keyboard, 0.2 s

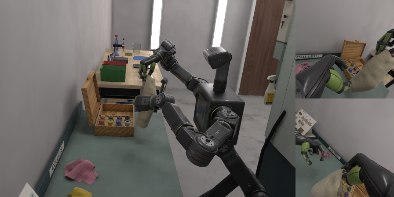R 13 404 1395, -14 97 -21, -90 -21 -39, 0, tips 14 38 125, 25 48 125, 6 50 125, -10 43 56, -22 42 51. L 15 497 1255, 7 56 83, 99 6 -13, 40, tips 15 -19 125, 24 -75 125, 6 -75 125, -10 -40 66, -22 -39 59. Base. Camera 792, 2 35 94, 100 -7 0

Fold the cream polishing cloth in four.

-
